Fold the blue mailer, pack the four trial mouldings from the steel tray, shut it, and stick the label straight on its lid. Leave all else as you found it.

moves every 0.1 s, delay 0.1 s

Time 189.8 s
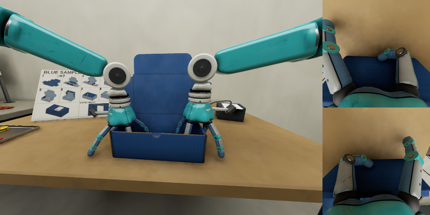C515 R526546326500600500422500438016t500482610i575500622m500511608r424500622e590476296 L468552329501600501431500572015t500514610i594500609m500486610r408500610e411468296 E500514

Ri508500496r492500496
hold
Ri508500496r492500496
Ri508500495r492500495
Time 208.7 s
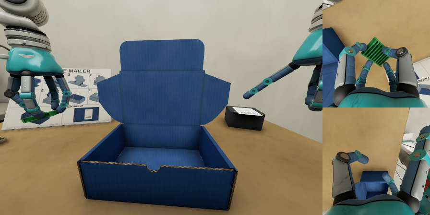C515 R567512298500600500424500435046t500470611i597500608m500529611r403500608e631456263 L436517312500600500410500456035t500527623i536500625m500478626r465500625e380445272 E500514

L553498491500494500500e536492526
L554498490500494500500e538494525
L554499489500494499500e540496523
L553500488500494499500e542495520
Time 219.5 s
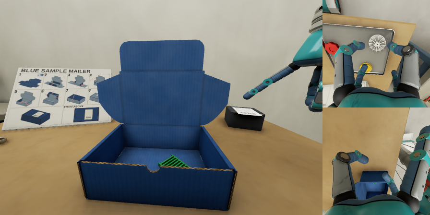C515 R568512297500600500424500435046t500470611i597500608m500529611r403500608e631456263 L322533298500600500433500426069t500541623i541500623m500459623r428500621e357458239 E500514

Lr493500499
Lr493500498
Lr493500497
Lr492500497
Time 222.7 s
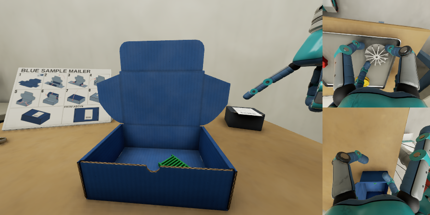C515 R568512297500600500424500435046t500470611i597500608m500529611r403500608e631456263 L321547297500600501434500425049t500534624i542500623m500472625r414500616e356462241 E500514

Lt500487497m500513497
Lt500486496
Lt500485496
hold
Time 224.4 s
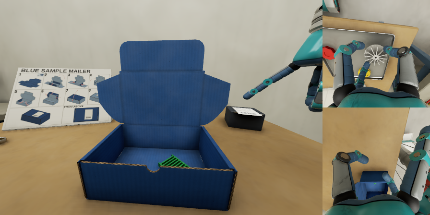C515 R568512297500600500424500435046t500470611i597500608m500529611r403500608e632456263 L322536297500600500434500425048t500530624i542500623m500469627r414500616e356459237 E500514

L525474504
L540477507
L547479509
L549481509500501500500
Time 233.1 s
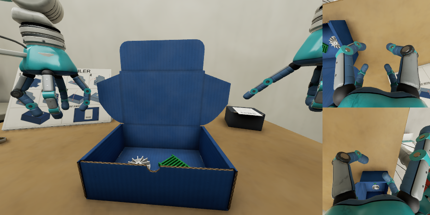C515 R568512297500600500424500435046t500470611i597500608m500529611r403500608e631456263 L433517313500600499415500448063t500538623i538500623m500462623r462500623e379444271 E500514

L448499513500504500500
L448499512500504500500
L448498511500505500500
L448498510500505501500
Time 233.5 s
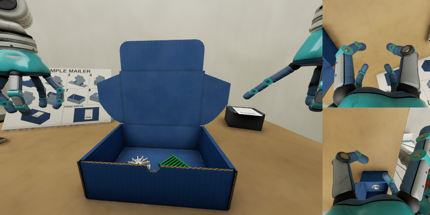C515 R568512297500600500424500435046t500470611i597500608m500529611r403500608e631456263 L414517317501600499412500453063t500538623i538500623m500462623r462500623e370448262 E500514

L447499508500504501500
L447499506501504500500e489503483
L447500505500504500500
L448500505500503500500
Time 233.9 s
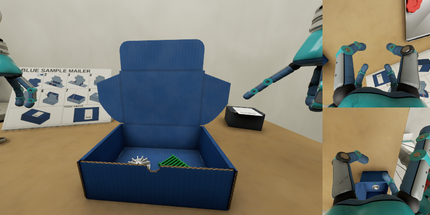C515 R568512297500600500424500435046t500470611i597500608m500529611r403500608e631456263 L388517321501600499409500459063t500538623i538500623m500462623r462500623e365450254 E500514

L448505505500503500500
L448508505501503501500
L449512505501503501500
L449515505500503500500
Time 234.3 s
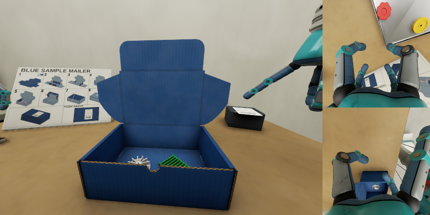C515 R568512297500600500424500435046t500470611i597500608m500529611r403500608e631456263 L368521323500600500407500463063t500538623i538500623m500462623r462500623e362454252 E500514

L450516505500503500500e501509508
L450516505500503500500e503509510
L450516505
L452517504500502501500
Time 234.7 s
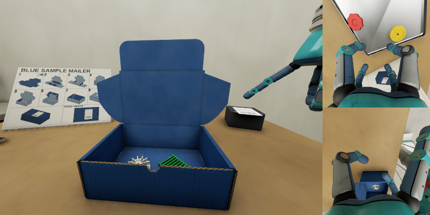C515 R568512297500600500424500435046t500470611i597500608m500529611r403500608e631456263 L346529325501600499406501466063t500538623i538500623m500462623r462500623e363459257 E500514

L460514504500502501500
L470509503501502500500
L484504501501501500500
hold
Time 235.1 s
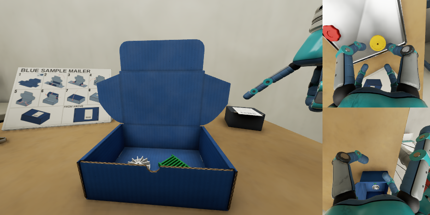C515 R568512297500600500424500435046t500470611i597500608m500529611r403500608e632456263 L333534326501600500405501469063t500538623i538500623m500462623r462500623e365467263 E500514

hold
hold
Lm500498500r489500500
Lr483500500
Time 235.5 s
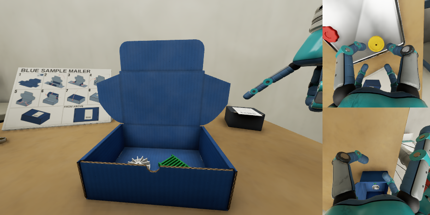C515 R568512297500600500424500435046t500470611i597500608m500529611r403500608e631456263 L333534326500600500405500469063t500538623i538500623m500462623r460500623e365466263 E500514

Lr484500500
hold
hold
hold
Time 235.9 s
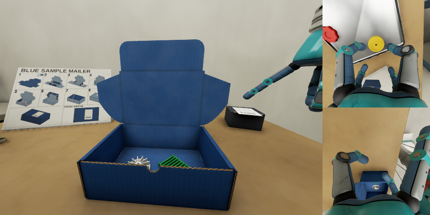C515 R568512297500600500424500435046t500470611i597500608m500529611r403500608e631456263 L333534326500600500405500469065t500538623i538500623m500460623r445500623e365466263 E500514

hold
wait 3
L498508497
L497518496
L498523496500500501500
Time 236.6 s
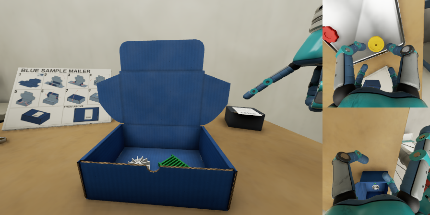C515 R567512297500600500424500435046t500470611i597500608m500529611r403500608e631456263 L332536325500600500405500469065t500538623i538500623m500460623r444500623e365468263 E500514

L499522497
L500518498
L500514499
L500510499
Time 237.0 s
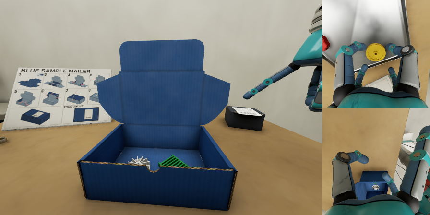C515 R568512297500600500424500435046t500470611i597500608m500529611r403500608e631456263 L332546325499600500405499469065t500538623i538500623m500460623r444500623e365472263 E500514

L500507499
L500504499
hold
Lm500500501
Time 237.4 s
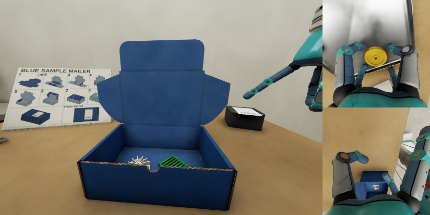C515 R568512297500600500424500435046t500470611i597500608m500529611r403500608e631456263 L332548325499600500405499468065t500538623i538500623m500460623r444500623e365474264 E500514

hold
Li499500501m500500502
L500498500
L500497500
L500497500
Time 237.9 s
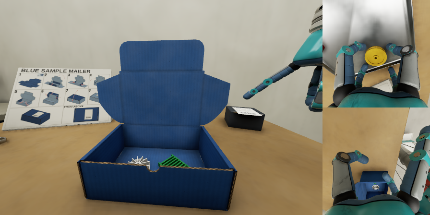C515 R568512297500600500424500435046t500470611i597500608m500529611r403500608e631456263 L332548325500600500405499469065t500538623i538500624m500460624r444500623e365473264 E500514

Li500500499m500499499
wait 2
Li501500500m500500499
hold
L500498498
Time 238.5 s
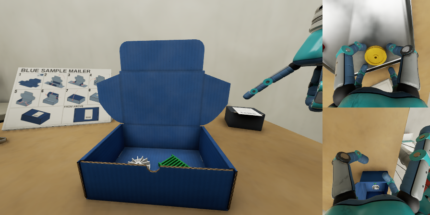C515 R568512297500600500424500435046t500470611i597500608m500529611r403500608e631456263 L332548325499600500405499469065t500538623i538500623m500460623r444500623e365473264 E500514

hold
hold
hold
Lt500490500m500510501
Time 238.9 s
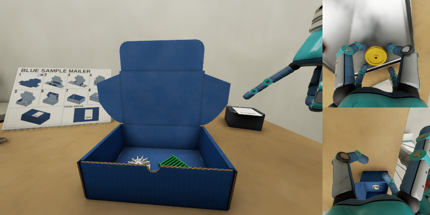C515 R568512297500600500424500435046t500470611i597500608m500529611r403500608e631456263 L332547324499600500405499469064t500538623i538500623m500460623r444500623e365473263 E500514

Lm500510502
Lm500510502
Lm500512500
Lm500513499
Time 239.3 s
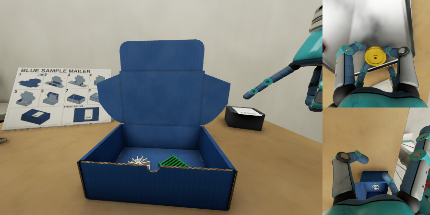C515 R568512297500600500424500435046t500470611i597500608m500529611r403500608e631456263 L332547324499600500405499469047t500529623i538500623m500469625r444500623e365473263 E500514

Lt500498500m500514498
Lt500495499m500515496
Lt500492498m500516495
Lt500489497
Lt500486496
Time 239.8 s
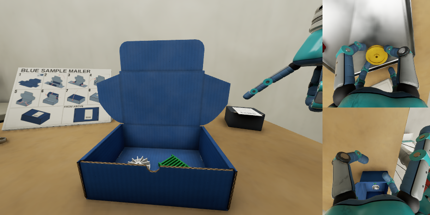C515 R568512297500600500424500435046t500470611i597500608m500529611r403500608e631456263 L332547324499600500405499469044t500531624i538500623m500474625r444500623e365473263 E500514

Lt500483494
hold
hold
L500497500
Re500501500 L500493500e501495501
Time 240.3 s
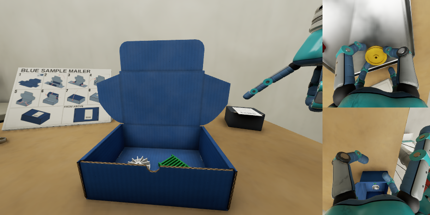C515 R568512297500600500424500435046t500470611i597500608m500529611r403500608e631456263 L332547324499600500405499469044t500528623i538500623m500471626r444500623e365473263 E500514

L500489500e502491500
L500484499e499492498
L500479498e498490497
L499477498
